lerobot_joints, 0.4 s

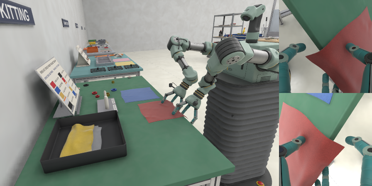R joints 106 12 -135 123 -162 79 109, 510 -77 -24, 62 0 -78, -78 0 -62, 103, tips 0 -60 147, 51 30 147, -51 29 147. L joints 108 12 -139 125 -163 77 113, 502 89 -25, 62 1 -79, 79 0 62, 103, tips 0 60 147, 51 -29 147, -52 -29 147. Torso joints 315. Base. Camera 906 889 481, -18 -91 -37, -98 22 -5
{"right_j1.pos": 105.7, "right_j2.pos": 12.4, "right_j3.pos": -135.4, "right_j4.pos": 122.8, "right_j5.pos": -162.4, "right_j6.pos": 78.9, "right_j7.pos": 108.6, "right_grip.pos": 72, "right_thumb_x.pos": 0.0, "right_thumb_y.pos": -59.7, "right_thumb_z.pos": 146.6, "right_index_x.pos": 51.2, "right_index_y.pos": 29.7, "right_index_z.pos": 146.6, "right_middle_x.pos": -51.0, "right_middle_y.pos": 29.5, "right_middle_z.pos": 146.7, "left_j1.pos": 108.0, "left_j2.pos": 11.7, "left_j3.pos": -139.2, "left_j4.pos": 125.1, "left_j5.pos": -163.3, "left_j6.pos": 77.2, "left_j7.pos": 113.3, "left_grip.pos": 72, "left_thumb_x.pos": 0.0, "left_thumb_y.pos": 60.1, "left_thumb_z.pos": 146.5, "left_index_x.pos": 51.0, "left_index_y.pos": -29.4, "left_index_z.pos": 146.6, "left_middle_x.pos": -51.6, "left_middle_y.pos": -29.5, "left_middle_z.pos": 146.6, "t1.pos": 315.0, "forward.pos": 0.0, "left.pos": 0.0, "turn_left.pos": 0.0}

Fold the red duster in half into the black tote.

{"right_j1.pos": 105.4, "right_j2.pos": 12.8, "right_j3.pos": -135.2, "right_j4.pos": 121.1, "right_j5.pos": -161.2, "right_j6.pos": 77.2, "right_j7.pos": 107.5, "right_grip.pos": 72, "right_thumb_x.pos": 0.0, "right_thumb_y.pos": -59.5, "right_thumb_z.pos": 146.7, "right_index_x.pos": 51.6, "right_index_y.pos": 29.8, "right_index_z.pos": 146.6, "right_middle_x.pos": -51.3, "right_middle_y.pos": 29.6, "right_middle_z.pos": 146.7, "left_j1.pos": 106.1, "left_j2.pos": 13.8, "left_j3.pos": -136.6, "left_j4.pos": 123.3, "left_j5.pos": -162.7, "left_j6.pos": 77.7, "left_j7.pos": 108.9, "left_grip.pos": 73, "left_thumb_x.pos": 0.0, "left_thumb_y.pos": 59.1, "left_thumb_z.pos": 146.7, "left_index_x.pos": 51.4, "left_index_y.pos": -29.5, "left_index_z.pos": 146.6, "left_middle_x.pos": -51.3, "left_middle_y.pos": -29.7, "left_middle_z.pos": 146.6, "t1.pos": 315.7, "forward.pos": -0.1, "left.pos": 0.0, "turn_left.pos": 0.0}
